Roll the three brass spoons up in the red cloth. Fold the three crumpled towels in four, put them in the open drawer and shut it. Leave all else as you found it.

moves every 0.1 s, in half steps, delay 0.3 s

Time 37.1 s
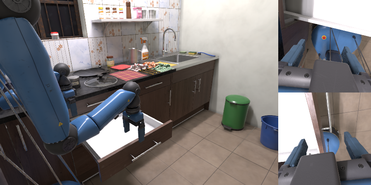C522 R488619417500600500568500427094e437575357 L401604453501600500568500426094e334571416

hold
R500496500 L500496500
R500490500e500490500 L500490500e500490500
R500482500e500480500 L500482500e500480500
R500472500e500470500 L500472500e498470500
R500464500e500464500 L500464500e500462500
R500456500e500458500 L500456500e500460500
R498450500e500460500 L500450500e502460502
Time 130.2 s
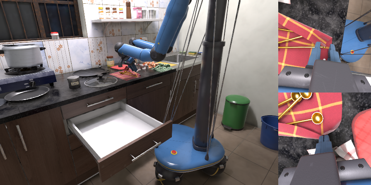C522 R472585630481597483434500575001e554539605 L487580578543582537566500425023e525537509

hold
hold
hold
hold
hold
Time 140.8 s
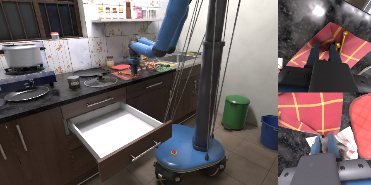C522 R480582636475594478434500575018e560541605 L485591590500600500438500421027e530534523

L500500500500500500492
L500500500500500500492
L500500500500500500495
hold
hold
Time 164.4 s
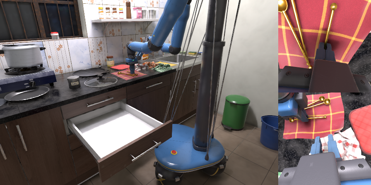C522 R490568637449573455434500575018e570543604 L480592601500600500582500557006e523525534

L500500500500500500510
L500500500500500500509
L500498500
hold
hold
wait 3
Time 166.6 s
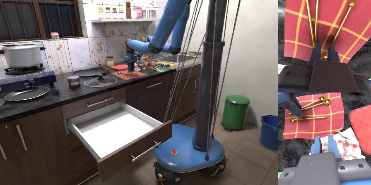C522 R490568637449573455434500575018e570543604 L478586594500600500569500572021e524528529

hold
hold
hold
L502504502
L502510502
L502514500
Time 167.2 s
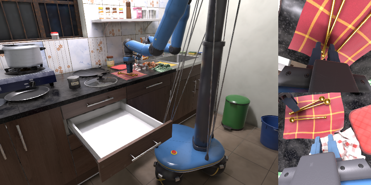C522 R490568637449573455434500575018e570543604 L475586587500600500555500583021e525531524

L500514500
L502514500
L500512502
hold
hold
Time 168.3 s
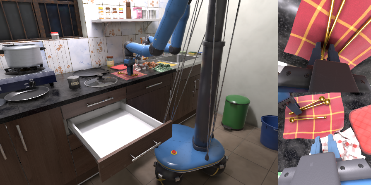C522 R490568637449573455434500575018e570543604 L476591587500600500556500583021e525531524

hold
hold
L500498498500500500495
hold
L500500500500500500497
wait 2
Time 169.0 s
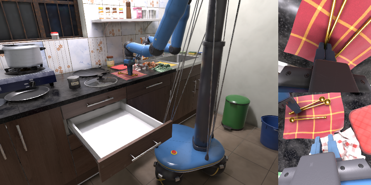C522 R490568637449573455434500575018e570543604 L476591587500600500556500583007e525531524

hold
hold
L500500500500500500504
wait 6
L500486498
L498472498498502500500
L501474506500512500500
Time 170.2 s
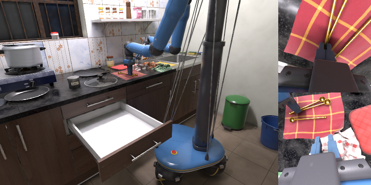C522 R490568637449573455434500575018e570543604 L476591587500600500555500583006e525531524

L505482516500522500500
L506486520500528500500
L506488520500530500500
L508496519500528500500
L508504521500524500500
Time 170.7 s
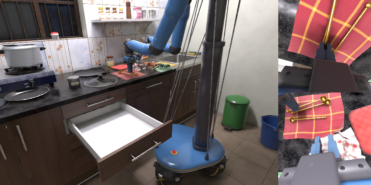C522 R490568637449573455434500575018e570543604 L476586589500600499565500576006e525531525

L508510521500524502500
L506510520502524502500
L503514512502514500500
L502518504
L502512500500500500500
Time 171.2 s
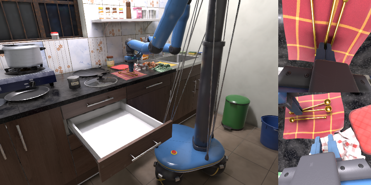C522 R490568637449573455434500575018e570543604 L478586595500600499582501557006e524528529

hold
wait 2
L500502498
L500506498
L500506500500502500500
L500504500
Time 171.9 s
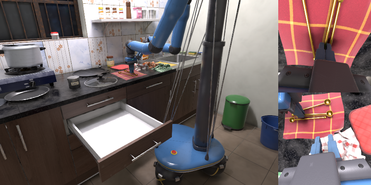C522 R490568637449573455434500575018e570543604 L479589596500600500584500554006e524528530

L500502500
hold
hold
L500500500502500500510
L500500500502500500508
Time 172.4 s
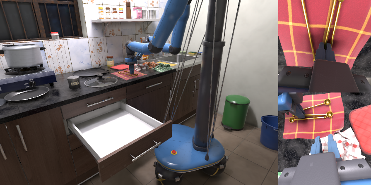C522 R490568637449573455434500575018e570543604 L479591596500600500585500553006e524528530

L500498500500500500500
hold
hold
hold
hold
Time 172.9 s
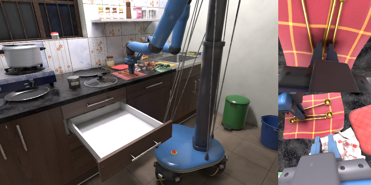C522 R490568637449573455434500575018e570543604 L479590596500600500585500553016e524528530

hold
L500498500
L502482500
L498468500500498500509
L486478499500490500500
L472492498500482500500
L466500499500478500500
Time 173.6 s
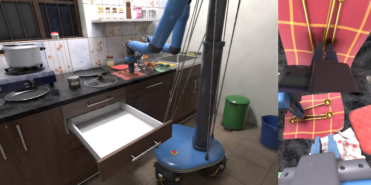C522 R490568637449573455434500575018e570543604 L479588596500600500585500553014e524528530

L464500501500478500500
L464500501500478500500
L466498499500478500500
L482498498
L496498500
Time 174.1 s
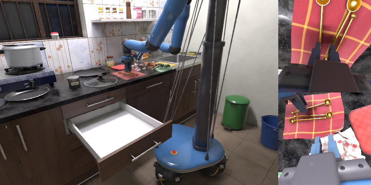C522 R490568637449573455434500575018e570543604 L471586596500600500574500567023e520525532

L500500500
hold
L500500500
L500508500500498500500
L500516500
L500516500
L500516500
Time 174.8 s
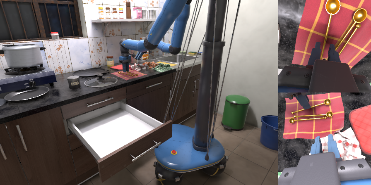C522 R490568637449573455434500575018e570543604 L467586596500600500569500573023e517522534

L502518500
L502518500
hold
L500502500
hold
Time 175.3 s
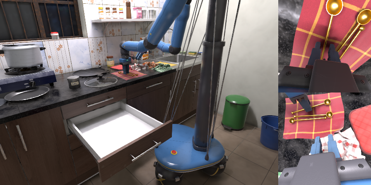C522 R490568637449573455434500575018e570543604 L467591596500600500568500573023e516522534

hold
L500498500500500502493
hold
hold
L500500500500500500493
hold
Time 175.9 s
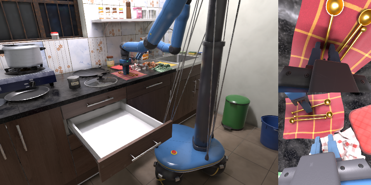C522 R490568637449573455434500575018e570543604 L467592596500600500568500573023e516522534

L500500500500500500496
hold
L500500498500500500497
hold
hold
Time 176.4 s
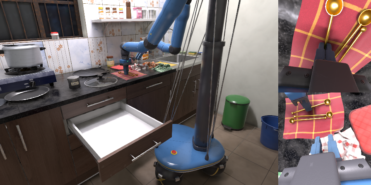C522 R490568637449573455434500575018e570543604 L467592596499600500568500573006e517522534

L500500500500500500504
hold
hold
hold
hold
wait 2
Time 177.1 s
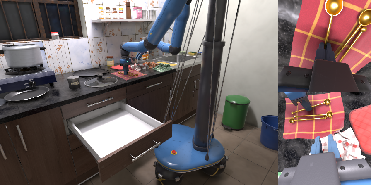C522 R490568637449573455434500575018e570543604 L467592596499600500568500573005e516522534

L502488500
L502476502
L502472502
L502476504500502500500
L507482511500504498500
L512488521500508498500
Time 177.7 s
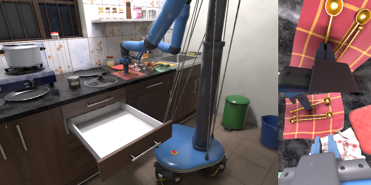C522 R490568637449573455434500575018e570543604 L467588596499600500568500573006e517523534

L516490525500510500500
L516492527500510500500
L514492525500510500500
L514492525502510500500
L516498527502510500500
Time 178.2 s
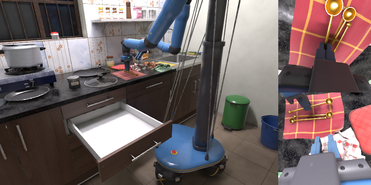C522 R490568637449573455434500575018e570543604 L470585602500600500573500568006e517520537

L519506530500510500500
L521510530500510500500
L519510529500510500500
L512516517
L503518506502502500500
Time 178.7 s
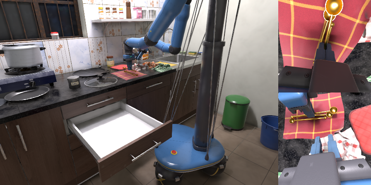C522 R490568637449573455434500575018e570543604 L475585609500600500579500561006e518517541

L500514498
hold
hold
hold
L500500500
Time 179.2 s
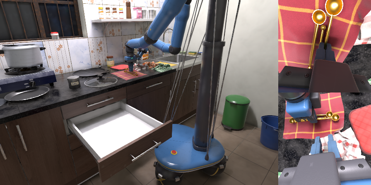C522 R490568637449573455434500575018e570543604 L477589612501600500581499558006e518514545

L500502500498500502500
L500504502
L500504502
hold
hold
hold
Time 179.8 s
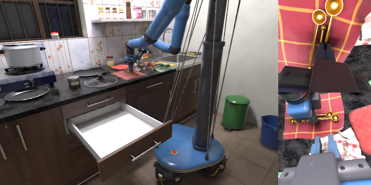C522 R490568637449573455434500575018e570543604 L477590612500600500581500558006e518514545

L500500498500500500510
L500500500500500500508
hold
hold
hold
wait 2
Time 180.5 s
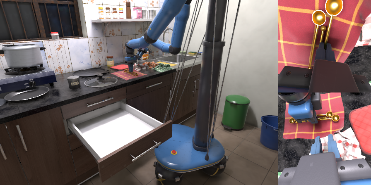C522 R490568637449573455434500575018e570543604 L477590612500600500581500558016e518513546

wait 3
L502490498
L502472498
L509468493502500502515
L525478486504500504500
L536490479506500505500
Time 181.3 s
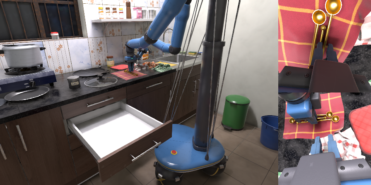C522 R490568637449573455434500575018e570543604 L477588612500600500581500558014e518515545

L540492476508500505500
L540492476508500505500
L540492476509502507500
L540492478509502507500
L540492478508500505500
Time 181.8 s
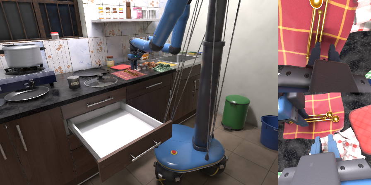C522 R490568637449573455434500575018e570543604 L486583606495600507581500558029e528528533

L538492479508500505500
L538492479508500505500
L538492479508500505500
L538492479508500505500
L531492483506500503500
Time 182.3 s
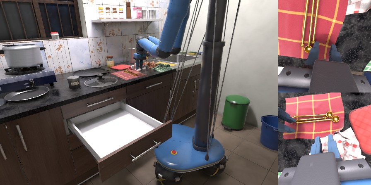C522 R490568637449573455434500575018e570543604 L497581600489598516582500558029e538537520

L513496491502500502500
hold
hold
hold
hold
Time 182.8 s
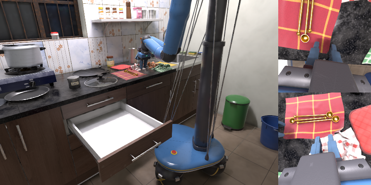C522 R490568637449573455434500575018e570543604 L503579597486597520582500558029e542540513

R494502503502514496504 L502502500500500500493
R487506507503526490500 L504504500502498502500
R485508507505528488500 L504506500
R485508507505528488500 L502506498502498500492
R485508507505530488500 L502506498
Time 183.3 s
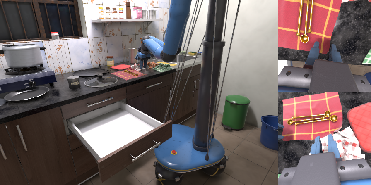C522 R489568637448575459440501580018e571543603 L503580597486597520582500558029e542540513

R487506509505530488500 L504504500502498502500
R487508509505528488500 L504504500
R487508507503528490500 L504506498
R487506507503528490500 L502506498502498502500
R489506507505528488500 L502504500
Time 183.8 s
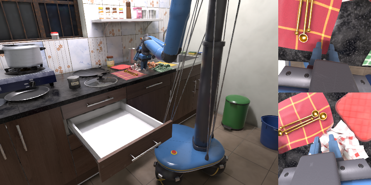C522 R485571640449583477464503593022e571543601 L504581597484596522580500559019e543540512

R489506507505528488500 L504504500
R489508507505528488500 L504504500502498502500
R489508509505528488500 L502504500
R489506507503528488500 L502504500
R490508501499530488500 L502506500
